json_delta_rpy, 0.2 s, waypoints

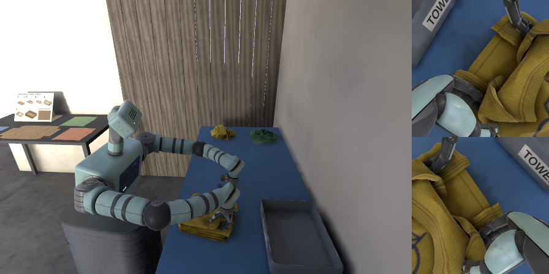R 548 -63 72, -70 0 -71, 70 18 -69, 30, tips 13 18 105, 18 61 105, 4 60 105. L 549 92 73, -70 1 -71, -69 19 69, 30, tips 12 -18 104, 18 -61 105, 4 -60 105. Base. Camera 692 -826 848, -21 88 -42, 98 22 -2

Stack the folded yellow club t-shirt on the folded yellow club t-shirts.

{"right": {"position": {"x": 5.0, "y": -0.1, "z": 0.4}, "rotation": {"roll": 0.0, "pitch": 0.1, "yaw": 0.0}, "grip": 0.40, "thumb": {"thumb_x": -0.1, "thumb_y": -0.1, "thumb_z": 0.0}, "index": {"index_x": 0.1, "index_y": -0.2, "index_z": -0.3}, "middle": {"middle_x": -0.1, "middle_y": 3.7, "middle_z": 1.0}}, "left": {"position": {"x": 4.9, "y": -0.3, "z": -0.7}, "rotation": {"roll": 0.0, "pitch": 0.1, "yaw": -0.1}, "grip": 0.40, "thumb": {"thumb_x": -0.1, "thumb_y": -0.2, "thumb_z": 0.0}, "index": {"index_x": -0.3, "index_y": -0.8, "index_z": 0.0}, "middle": {"middle_x": 0.0, "middle_y": -6.0, "middle_z": 1.0}}, "base": {"forward": 0.0, "left": 0.1, "turn_left": 0.0}}
